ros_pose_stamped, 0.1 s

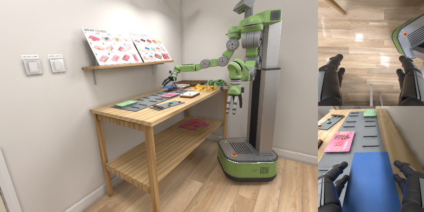R 712 -242 69, 44 65 -62, 83 -56 0, 108, tips 18 -62 146, 18 62 147, -18 64 146, -18 -64 146. L 290 510 6, 0 0 -100, -56 -83 0, 126, tips 18 74 147, 18 -74 147, -18 -74 147, -18 74 147. Base. Camera 655 1559 324, 9 -96 -25, -99 -8 -7
right_pose: {position: {x: 0.7116, y: -0.2418, z: 0.0687}, orientation: {x: -0.794, y: -0.422, z: -0.387, w: 0.205}}
right_gripper: {position: 0.1077}
right_thumb: {thumb_x: 0.0184, thumb_y: -0.0621, thumb_z: 0.1463}
right_index: {index_x: 0.0184, index_y: 0.0617, index_z: 0.1467}
right_middle: {middle_x: -0.0184, middle_y: 0.0638, middle_z: 0.1457}
right_ring: {ring_x: -0.0184, ring_y: -0.0642, ring_z: 0.1458}
left_pose: {position: {x: 0.2903, y: 0.5100, z: 0.0056}, orientation: {x: 0.955, y: -0.295, z: 0.000, w: 0.000}}
left_gripper: {position: 0.1261}
left_thumb: {thumb_x: 0.0184, thumb_y: 0.0740, thumb_z: 0.1466}
left_index: {index_x: 0.0184, index_y: -0.0741, index_z: 0.1465}
left_middle: {middle_x: -0.0184, middle_y: -0.0741, middle_z: 0.1465}
left_ring: {ring_x: -0.0184, ring_y: 0.0741, ring_z: 0.1465}
base: {forward: 0.0000, left: 0.0000, turn_left: 0.000}

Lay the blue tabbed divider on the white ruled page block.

right_pose: {position: {x: 0.7114, y: -0.2413, z: 0.0712}, orientation: {x: -0.793, y: -0.422, z: -0.387, w: 0.206}}
right_gripper: {position: 0.1080}
right_index: {index_x: 0.0184, index_y: 0.0619, index_z: 0.1464}
right_middle: {middle_x: -0.0184, middle_y: 0.0593, middle_z: 0.1468}
right_ring: {ring_x: -0.0184, ring_y: -0.0598, ring_z: 0.1466}
left_pose: {position: {x: 0.2904, y: 0.5101, z: 0.0055}, orientation: {x: 0.955, y: -0.295, z: 0.001, w: 0.000}}
base: {forward: 0.0000, left: 0.0001, turn_left: 0.000}
